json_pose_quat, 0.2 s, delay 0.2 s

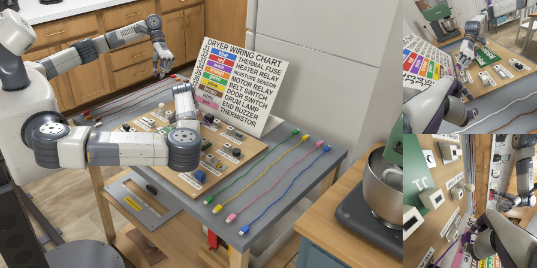R 652 0 69, 76 14 -64, -18 98 0, 5, tips 15 31 124, 16 57 126, 6 44 66, -10 42 59, -22 41 53. L 614 215 124, -33 -6 -94, -18 98 0, 10, tips 15 -29 125, 15 -65 125, 7 -43 74, -10 -40 66, -22 -40 59. Base. Camera -27 -1065 789, 46 68 -57, 82 -57 -2
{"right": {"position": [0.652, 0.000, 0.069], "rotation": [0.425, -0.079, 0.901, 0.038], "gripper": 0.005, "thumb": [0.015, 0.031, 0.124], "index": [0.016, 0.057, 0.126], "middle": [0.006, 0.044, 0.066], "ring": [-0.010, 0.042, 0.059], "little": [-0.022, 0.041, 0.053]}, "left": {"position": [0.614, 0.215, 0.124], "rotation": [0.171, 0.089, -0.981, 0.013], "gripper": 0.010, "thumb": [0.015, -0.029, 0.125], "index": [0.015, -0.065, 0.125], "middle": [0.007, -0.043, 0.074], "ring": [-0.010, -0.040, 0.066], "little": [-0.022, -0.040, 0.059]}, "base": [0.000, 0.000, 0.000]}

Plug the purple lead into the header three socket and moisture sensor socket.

{"right": {"position": [0.651, 0.003, 0.064], "rotation": [0.432, -0.071, 0.898, 0.043], "gripper": 0.000, "thumb": [0.016, 0.037, 0.123], "index": [0.017, 0.050, 0.124], "ring": [-0.010, 0.042, 0.058]}, "left": {"thumb": [0.015, -0.028, 0.125], "index": [0.015, -0.064, 0.125], "middle": [0.006, -0.044, 0.073], "little": [-0.021, -0.040, 0.059]}}
